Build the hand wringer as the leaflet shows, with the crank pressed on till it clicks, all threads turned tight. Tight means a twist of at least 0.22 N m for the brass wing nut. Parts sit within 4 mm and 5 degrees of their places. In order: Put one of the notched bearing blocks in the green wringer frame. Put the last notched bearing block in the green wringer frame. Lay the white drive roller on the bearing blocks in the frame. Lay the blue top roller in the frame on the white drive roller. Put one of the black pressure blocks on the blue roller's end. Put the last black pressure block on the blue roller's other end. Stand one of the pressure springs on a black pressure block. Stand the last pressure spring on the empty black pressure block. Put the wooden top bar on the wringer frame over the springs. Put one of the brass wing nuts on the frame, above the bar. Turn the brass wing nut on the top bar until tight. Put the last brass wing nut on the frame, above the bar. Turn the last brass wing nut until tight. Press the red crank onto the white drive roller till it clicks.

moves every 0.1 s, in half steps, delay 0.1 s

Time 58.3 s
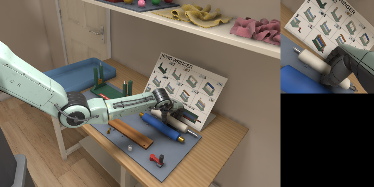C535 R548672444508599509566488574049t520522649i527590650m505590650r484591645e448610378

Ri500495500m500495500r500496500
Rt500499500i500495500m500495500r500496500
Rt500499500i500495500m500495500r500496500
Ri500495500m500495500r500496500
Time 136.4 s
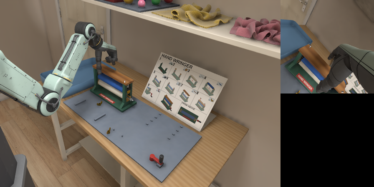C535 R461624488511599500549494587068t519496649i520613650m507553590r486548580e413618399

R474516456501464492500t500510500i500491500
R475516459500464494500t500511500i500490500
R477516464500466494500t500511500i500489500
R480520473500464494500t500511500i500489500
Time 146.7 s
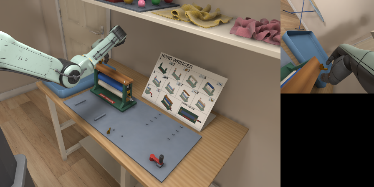C535 R449629521503593537415482550022t520527649i520585650m508552590r487548579e431597417

R519502488490508492500
R519498494490508492500
R520496493493508491500
R521496489493508491500
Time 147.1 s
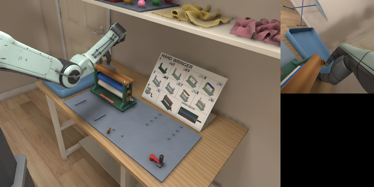C535 R454629518511595530418491557022t520527649i520586650m508552590r487548579e431597417

R519498479490508492500
R512496473489508494500i500497499
R502498471493508497500i500495499
R492500471496508499500
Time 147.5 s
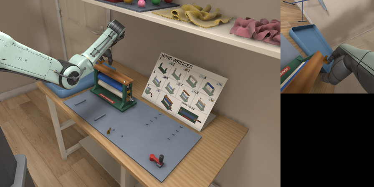C535 R457628514517596523421499562024t520527649i519589650m508552590r487548579e431598417

R480500473496508500500i501494499
R470502478495508502500i501494499
R466502489497506503500
R465504502497506501500i500499500
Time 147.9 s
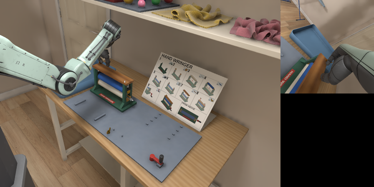C535 R453628509518596520426500567020t520527649i520581649m508552590r487548579e428603413

R471504515497506501500i500502501
R476502523497506503500i499503501
R488502527497508503500i499505501
R498500529499508502500i499506501
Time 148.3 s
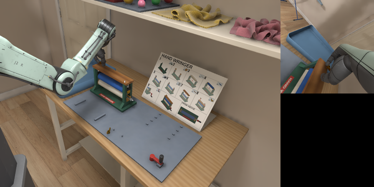C535 R448628512517597517430500571019t520528649i521579649m508552590r487548579e425604414

R509500527499508502500i499507501
R519500522499508502500i498508501
R527498514499510502500
R529500502499510502500i499503500
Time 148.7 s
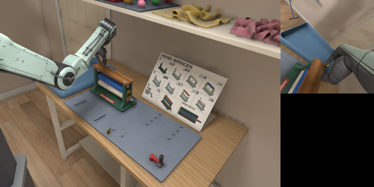C535 R450628517517598514434500575023t520528649i520586650m508552590r487548579e425601418

R527500491499508502500
R522500481499508502500i499498500
R514500473497508501500
R505500470497508501500i500494500
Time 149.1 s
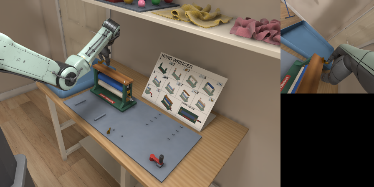C535 R455628514516598512439500580025t520527649i519591651m508552590r487548579e428600417

R494500470497508501500i500492499
R485500473497508501500i501491499
R474502479499508504500i501491498
R464502488499508504500i501492499
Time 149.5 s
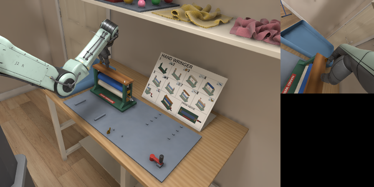C535 R454628509516598510445500584023t519527649i519587650m508552590r487548579e426604413

R464502499497506503500i500494499
R466502511497506503500
R474502522497506501500i499502500
R483502528497506501500i499504501
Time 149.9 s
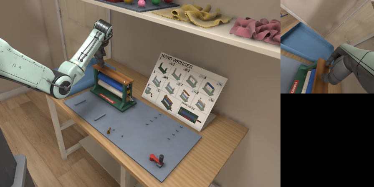C535 R448628509514599508451500587018t519527649i521578649m508552590r487548579e423607412

R495502530499508504500i499506501
R504500529499508502500i498508501
R515500523499508502500i498508501
R524500515499508502500i498508501
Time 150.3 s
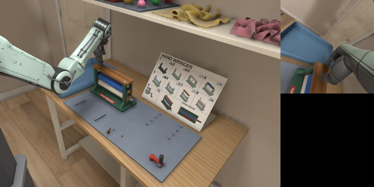C535 R447628514513599506455501589019t520528649i520580649m508552590r487548579e422604415

R519500507
Ri499503500
hold
Ri499499500
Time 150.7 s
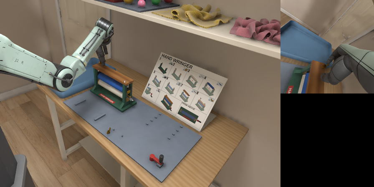C535 R450628516512599505458501591024t520528649i519589650m508552590r487548579e423602417

R503500499500502500500
R512500496500504500500i500497500
R522500491499506502500i500496500
R523500483499508502500i500495500
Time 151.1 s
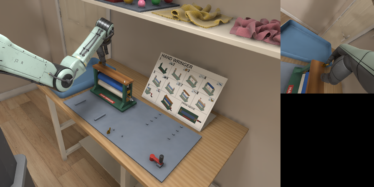C535 R451628516512599505460500592024t519527649i519589650m508552590r487548579e424602417

R519500477499510502500
R506500472499510502500i500494499
R496500471499508502500
R485500473499508504500i501493499
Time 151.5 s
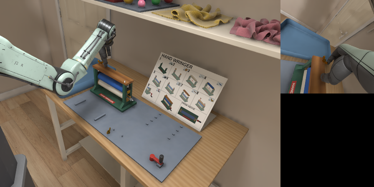C535 R454628511511599504466500594023t519527649i519588651m508552590r487548579e424604414

R476500478499508504500i500493499
R470500489499506502500
R465502497497506501500i500495499
R467502509497506503500i500498499
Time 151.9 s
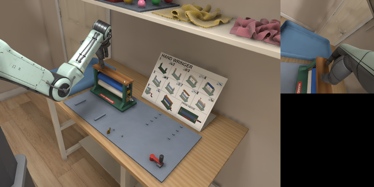C535 R450628507509600503472500596020t519527649i520581650m508552590r487548579e422609410

R471502519499506504500i499501500
R481502527499508502500i499503500
R492500531499508502500i499505501
R504500529499506502500i499506501
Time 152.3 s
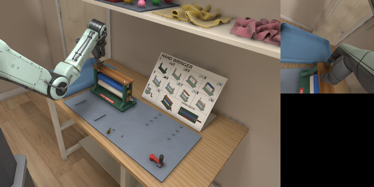C535 R445629511507600501478500598018t519528649i521578649m508552590r487548579e419609412

R514500526499506502500i498508501
R522502517499508502500i498508501
R527500508502510501500i498507501
R529500496502508501500i499505500
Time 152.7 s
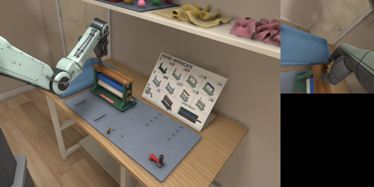C535 R448629516506600500484501599022t520528649i520585650m508552590r487548579e420605415

R527500485499508502500i499502500
R517500477499508502500
R508500473499508502500i500497500
R496500471499508502500i500496500
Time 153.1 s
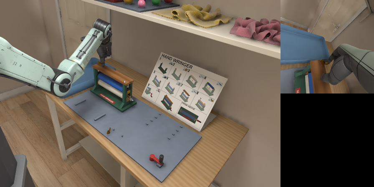C535 R452629512504600500489500599025t519528649i519591650m508552590r487548579e422606414

R487500472499508502500i500494500
R479500477499508502500i500492499
R471500485499508502500i501491499
R465502495499508502500i501491499
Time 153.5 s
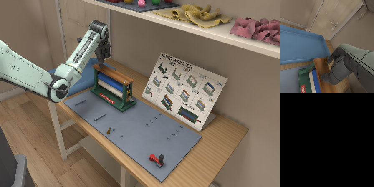C535 R450629507503600500497500600024t519527649i519589650m508552590r487548579e420610409

R463502507499506502500i501493499
R470502518499506502500i500495499
R479502528499506502500i500499500
R491502531499506502500i499502500
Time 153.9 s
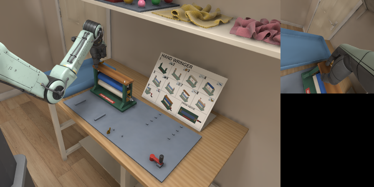C535 R444629509502600500503500600019t519527649i521578649m508552590r487548579e416611409

R501500530499506502500i499505501
R511500528499508502500i499507501
R520500520500508500500i498508501
R526500510502508501500i498508501
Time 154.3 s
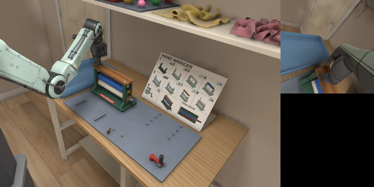C535 R445629515500600499508501600019t520528649i520580649m508552590r487548579e416608413

R528500500502508501500i498507501
R524500492
R519500490i499503500
hold
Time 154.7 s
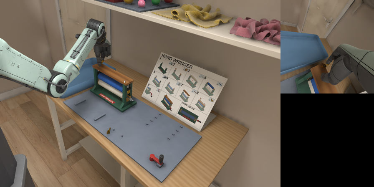C535 R449629515500600500512500599024t520528649i519589650m508552590r487548579e418607414

Ri500498500
Ri500496500
Ri500494500
R501498498t500502500i500497499
R501488498t500505500
R499478497t500508500i501498499
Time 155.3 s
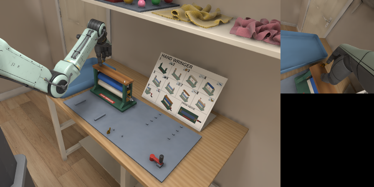C535 R450629515500600500512500599024t520528649i519590651m508552590r487548579e419607413

R497476501500492500500
R493482506500484500500t500504499i501491499m500500499r500500499
R491492512500482500500t500504498i501490499m500500497r500500498
R491500514499480502500t501505498i501490499m500500497r500500497
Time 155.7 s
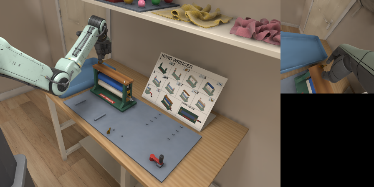C535 R450624515500600500506500600015t520535649i520587650m508552589r487548579e420605415

R493502512499478502500t500499501i500502501m500500501r500500501
R494502511500480500500t499498501i499502501
R493510506500486500500t500499501i500498501
R497516503t500502500i501492500
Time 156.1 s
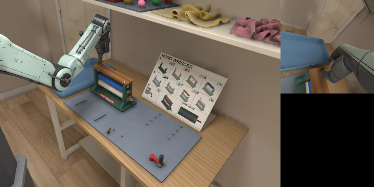C535 R448625518500600499491501600011t520537648i520583650m508552589r487548579e422602418

R499518502t501510498i502490498
R500518500t503528490i504474490m500500497r500500497
Rt500499501i500500501m500500501r500500501
R500504500t500499501i499501501m499500500r500500501
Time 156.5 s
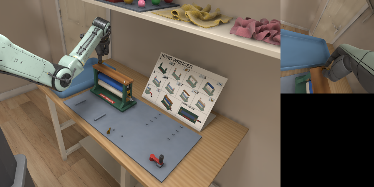C535 R448628518500600499488501599000t520547646i522568647m508552589r487548579e422603417

Rt502513495i502487495m500500498r500501498
Rt504529487i506470486m500500496r500500496
R498502499500504500500t500490503i499508503m500500502r500500501
R498502499500532500500t500487504i498509504m500500503
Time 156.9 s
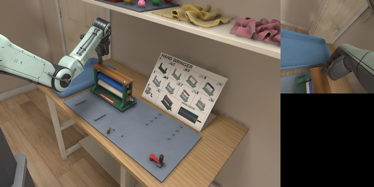C535 R448629518500600499488501599000t519551645i523564647m508552586r487549577e422603417

R499504497500560500500t500488503
R498504499500574500500t501492502
R497498501501576498500t501498500i500501500
R499498502501576498500
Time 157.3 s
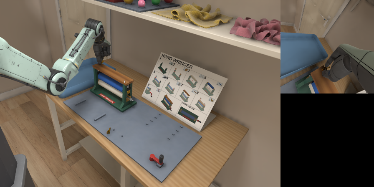C535 R448629518499600499526501597005t519539649i521573651m508552589r487549580e416607415

R500498500501578498500t501502500
R500498500499578497500
R499498502499580497500t502503500
R499498502498580499500
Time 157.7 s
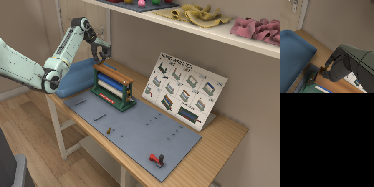C535 R448629518499600500574501567006t518537649i521573650m508552589r487549580e408606418

R500498500500580500500t504503499
R500498500499576497500t505503499
R500498500499570497500t506504499
R500498500499560497500i499499499
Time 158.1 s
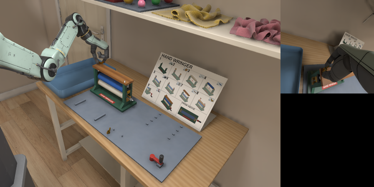C535 R448629518499600501599501514007t516537649i522574650m508552589r487549580e404597428

R501498498498550499500t508505499
R501498498500542500500
R499498497500534500500t510506500
R499496497t511506500i498499500
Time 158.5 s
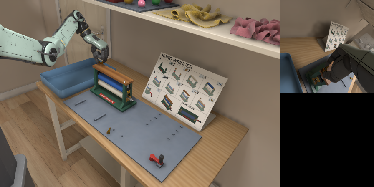C535 R448629518500600501597500475007t515537648i522574650m508552589r487549580e403586437

Rt512507500
R499498497500502500500t513507499i498498500
Rt513507499
Rt514507498
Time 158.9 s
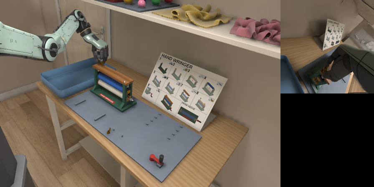C535 R448629518500600501595500469006t515538649i521575651m508552589r487549580e404583439

Rt515507498i499497499
R501498498500500500500i498498499
R501498498500486500500t515505498i498500498
R501498498500472500500t515505498
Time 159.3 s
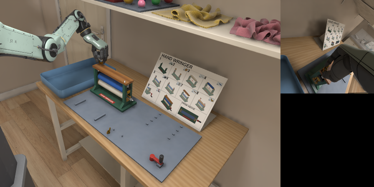C535 R448629518500600501595500469006t517538649i521574651m508552589r487549580e404583439

R501496498500468500500t515505498i498500499
R502490501501470498500t513504499i498500500
R501470498503480499500t505504499i499500500
R501450492503490497500t498509498i501493498m500500498r500500498
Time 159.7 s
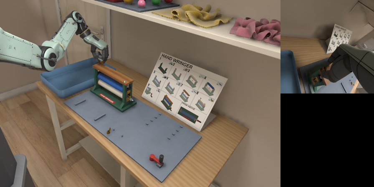C535 R448629518500600500600500492007t524537648i521575650m508552589r487549580e403592433

R502444471506496496500t494514496i502487496m500500496r500500496
R503452448507500494500t496511497
R504452433509502493500t497491502i499507502m500500502r500500502
R504454427510502491500m500500503
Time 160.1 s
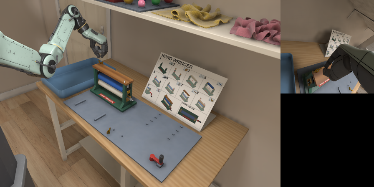C535 R448618512503600505600497497000t521549645i522565647m508552586r487549576e403598428

R506458421510500491500
R512466412511502489500m500500501
R514478405512504490500
R519492398510504491500
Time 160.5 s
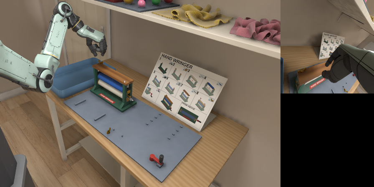C535 R450608495511598514599490496008t519537648i521575650m508552589r487549580e402609417

R524506398508506495500
R527522399507508498500
R530536404506510502500
R528544408502512505500
